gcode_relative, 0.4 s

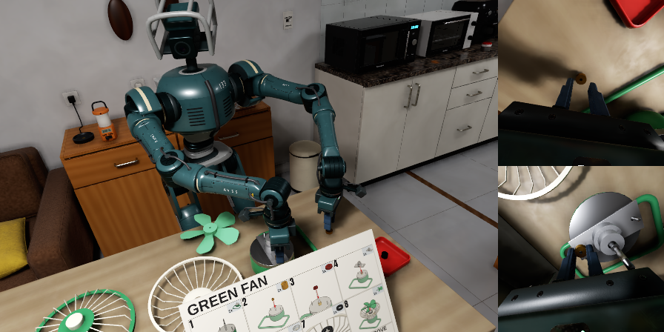R 620 -113 93, 0 0 -100, -83 56 0, 20. L 585 124 46, 0 0 -100, 42 -91 0, 29. Base. Camera 1110 -497 759, -72 46 -52, 58 81 -9

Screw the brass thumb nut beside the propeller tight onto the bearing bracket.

T1 G91 G1 X0.0 Y0.0 Z0.0 A0.0 B0.0 C0.0 S35.3
T2 G91 G1 X1.2 Y0.2 Z-9.3 A0.0 B0.0 C-3.0 S28.5
